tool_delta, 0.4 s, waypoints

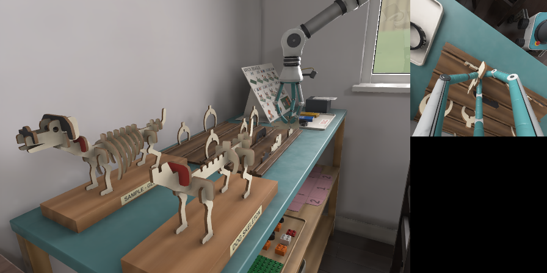R 312 264 1030, 0 100 -1, -52 -1 -86, 8, tips 0 -6 199, 10 7 199, -9 7 200. Base. Camera 342, -1 29 96, 100 5 0

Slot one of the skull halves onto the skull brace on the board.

R500501500500500500492t500514495i496489497m503491498 B500500500
